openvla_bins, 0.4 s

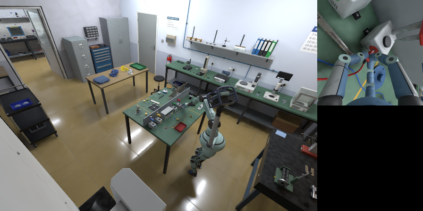R 419 18 2474, -58 19 80, 37 -81 46, 6, tips 0 -13 145, 4 3 142, -12 8 145. Base. Camera 1551, 5 -79 -61

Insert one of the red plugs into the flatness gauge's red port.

122 125 132 129 128 129 0 128 128 128 127 128 127 129 127 127 128 128 128
